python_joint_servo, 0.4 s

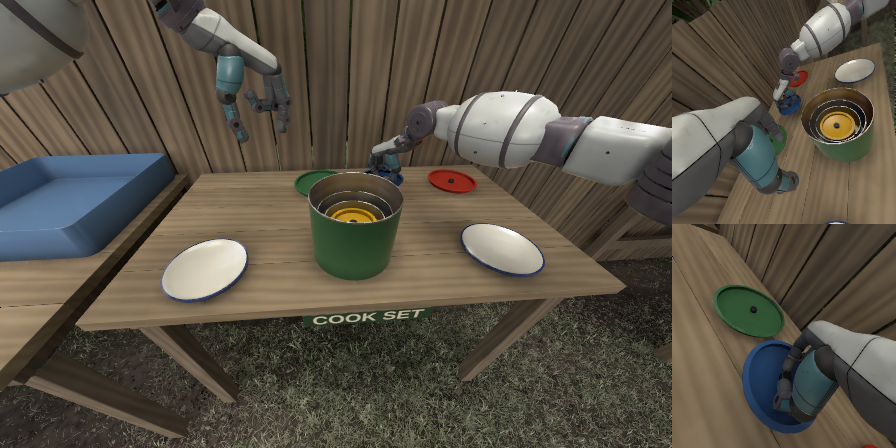R joints -50 139 82 74 93 -49 2, 965 -212 59, 1 0 -100, 86 51 1, 5, tips 25 37 133, 27 71 136, 9 54 80. L joints 137 48 -73 105 97 -75 10, 723 105 310, 0 1 -100, -64 77 0, 40, tips 21 -16 153, 22 -99 155, 9 -54 93. Torso joints 279. Base. Head -4 39. Camera 264 -6 439, 77 -5 -63, -7 -100 0
right.servo_j([-0.869, 2.430, 1.439, 1.287, 1.615, -0.851, 0.040])
right.gripper.move(0.005)
right.move_thumb(0.025, 0.037, 0.133)
right.move_index(0.027, 0.071, 0.136)
right.move_middle(0.009, 0.054, 0.080)
left.servo_j([2.392, 0.840, -1.278, 1.835, 1.701, -1.317, 0.175])
left.gripper.move(0.040)
left.move_thumb(0.021, -0.016, 0.153)
left.move_index(0.022, -0.099, 0.155)
left.move_middle(0.009, -0.054, 0.093)
torso.move(0.279)
base.move(0.000, 0.000, 0.000)
head.move(-0.066, 0.684)

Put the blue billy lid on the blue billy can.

right.servo_j([-0.741, 2.366, 1.433, 1.486, 1.585, -0.943, 0.200])
right.gripper.move(0.000)
right.move_thumb(0.025, 0.045, 0.130)
right.move_index(0.029, 0.063, 0.131)
right.move_middle(0.009, 0.055, 0.079)
left.servo_j([2.400, 0.839, -1.275, 1.834, 1.704, -1.322, 0.176])
torso.move(0.275)
